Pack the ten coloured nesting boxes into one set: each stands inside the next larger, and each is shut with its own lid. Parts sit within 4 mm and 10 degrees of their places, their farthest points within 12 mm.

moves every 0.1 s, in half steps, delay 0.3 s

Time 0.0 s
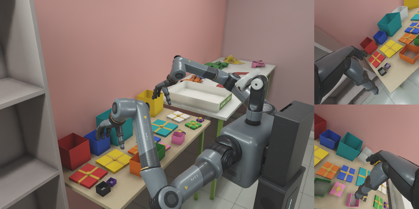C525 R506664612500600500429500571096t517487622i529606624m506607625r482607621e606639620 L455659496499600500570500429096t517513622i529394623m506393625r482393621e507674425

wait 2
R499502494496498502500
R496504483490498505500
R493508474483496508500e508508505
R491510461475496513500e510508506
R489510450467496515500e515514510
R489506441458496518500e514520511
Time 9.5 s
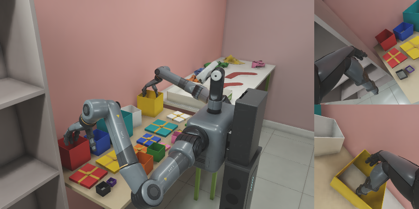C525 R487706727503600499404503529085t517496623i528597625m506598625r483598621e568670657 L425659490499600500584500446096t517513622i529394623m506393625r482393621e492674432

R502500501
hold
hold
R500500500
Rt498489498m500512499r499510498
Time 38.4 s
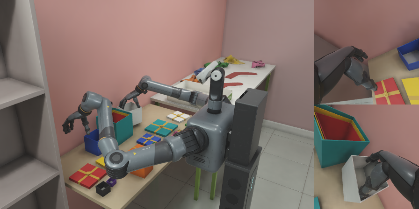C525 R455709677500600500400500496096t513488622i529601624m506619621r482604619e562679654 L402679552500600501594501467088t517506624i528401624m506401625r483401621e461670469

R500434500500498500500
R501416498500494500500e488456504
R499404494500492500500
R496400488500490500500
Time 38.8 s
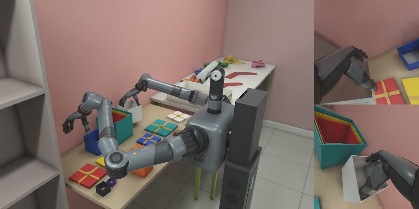C525 R455704677500600500400500496096t513488622i529601624m506619621r482604619e562677654 L402679552500600501594501467088t517506624i528401624m506401625r483401621e461670469

R490400478500488500500
R485404467500488500500
R480414450500488500500
R475428437502488501500
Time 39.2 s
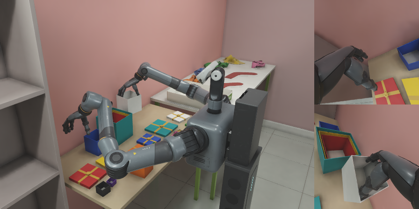C525 R454684675500600500401500490096t513488622i529601624m506619621r482604619e558668654 L402679552500600501594501467088t517506624i528401624m506401625r483401621e461670469

R468448423501486503500
R463466416499486502500
R460484409500488500500
R460500409500490500500
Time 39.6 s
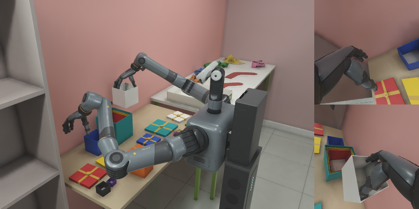C525 R449667664499600501402500481096t513488622i529601624m506619621r482604619e550659651 L402679552500600501594501467088t517506624i528401624m506401625r483401621e461670469

R462520413499490502500e476506482
R468536423499492502500
R477550446
R485556467500498500500
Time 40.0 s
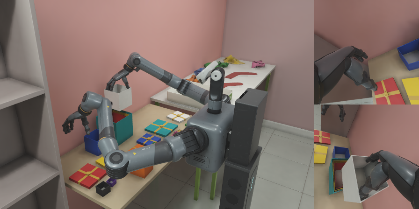C525 R440665645499600500404499472096t513488622i529601624m506619621r482604619e542657646 L402679552500600501594501467088t517506624i528401624m506401625r483401621e461670469

R493548484
R497534493
R501518498
hold
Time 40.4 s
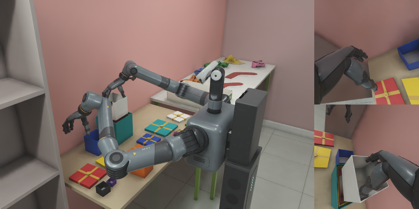C525 R435675634499600500405499469096t513488622i529601624m506619621r482604619e540662644 L402679552500600501594501467088t517506624i528401624m506401625r483401621e461670469

hold
hold
R502500501
R499504502
R499510502
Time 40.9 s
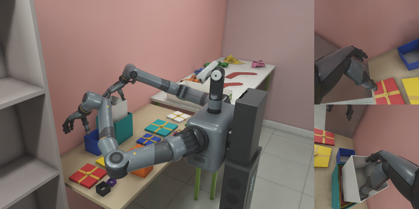C525 R435679634499600500405499469096t513488622i529601624m506619621r482604619e541665644 L402679552500600501594501467088t517506624i528401624m506401625r483401621e461670469

R500520500
R503534499
R502546501
R500566500
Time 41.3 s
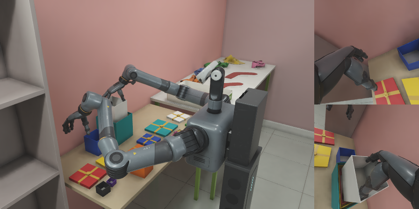C525 R435681634499600500405499469096t513488622i529601624m506619621r482604619e541665644 L402679552500600501594501467088t517506624i528401624m506401625r483401621e461670469

R500582500
R501592498
R501588498
R500570500
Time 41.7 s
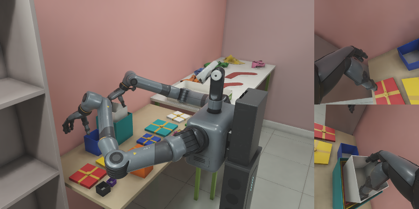C525 R435693634499600500405499469096t513488622i529601624m506619621r482604619e543671645 L402679552500600501594501467088t517506624i528401624m506401625r483401621e461670469

R500548500
R501530498
R501520498
hold
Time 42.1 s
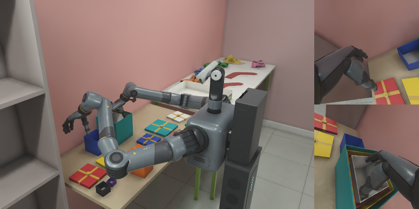C525 R435709634499600500405499469096t513488622i529601624m506619621r482604619e545680644 L402679552500600501594501467088t517506624i528401624m506401625r483401621e461670469

R502502501
hold
hold
R498496499500498500500
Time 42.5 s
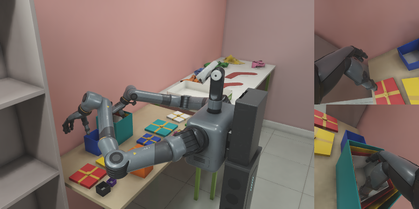C525 R435713634499600500405499469096t513488622i529601624m506619621r482604619e546682644 L402679552500600501594501467088t517506624i528401624m506401625r483401621e461670469

hold
hold
R500500500
hold
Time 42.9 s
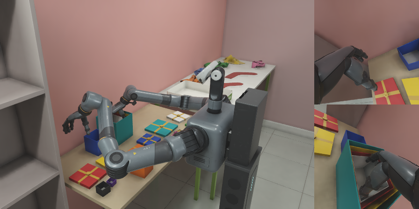C525 R435713634499600500405499468096t513488622i529601624m506619621r482604619e546682644 L402679552500600501594501467088t517506624i528401624m506401625r483401621e461670469

R500500500
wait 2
Rt504510502i499492501m500482504r501490502
Rt504515502m500476504
Rt503514502i499492501
Ri499494500m500488500r501494500
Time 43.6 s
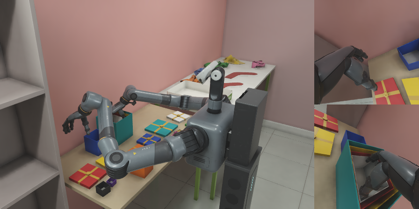C525 R435713634499600500405499468096t513488622i529601624m506619621r482604619e545682644 L402679552500600501594501467088t517506624i528401624m506401625r483401621e461670469

Rm500495500r500496500
Rm500495500r500497500
Rt500495499i500499500m500499500
Rt501500500i500496500m500496500
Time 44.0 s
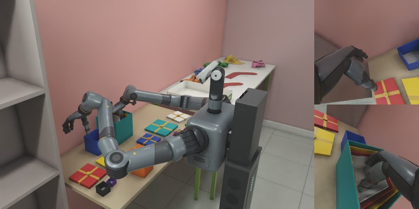C525 R435713634499600500405499468073t517503626i528591625m506594624r483592621e545682644 L402679552500600501594501467088t517506624i528401624m506401625r483401621e461670469

Rt500500499i500499500m500499500
Rt500501499i500501500m500499500 Li500499500m500506500r500501500
Rt500501499 Lt500503499i500497500m500527493r502520499
Rt500503500i500498500m500498500 Lt500506499i500495500m500548473r504548482
Rt500510501i500494501m500497500 Lt500507498i500495499m500545458r504554458
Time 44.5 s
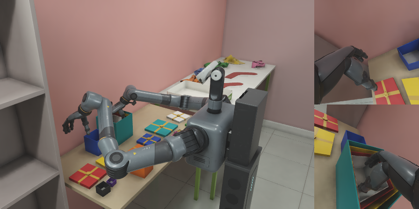C525 R435713634499600500405499468070t517502624i527588625m506590624r483591621e546682644 L402679552500600501594501467088t517506624i528401624m506401625r483401621e461670469

Rt500516500i499491500m500495499 Lm500526461r502534451
Rm500496500 Lm500508478r500512469
Rt501510499m500498500 Lm500501492
Ri500499500 Lm500500496r500500494
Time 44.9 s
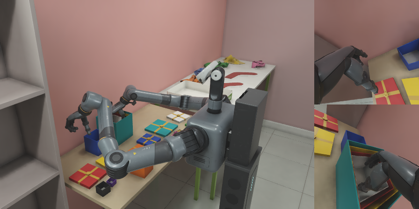C525 R435713634499600500405499468062t517508624i527586625m506588624r483591621e546682644 L402679552500600501594501467071t517512622i529395624m506453590r487456591e461670469

Lm500500498
Rt499487500i501506500m500501500r500496500
Rt499483500i501509500m500505500r500499500
hold
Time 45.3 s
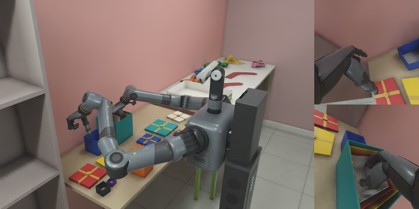C525 R435713634499600500405499468046t518521623i527580625m506585624r483591621e546682644 L402679552500600501594501467071t517513622i529395623m506456575r487460568e461670469

Rr500502500
hold
hold
hold
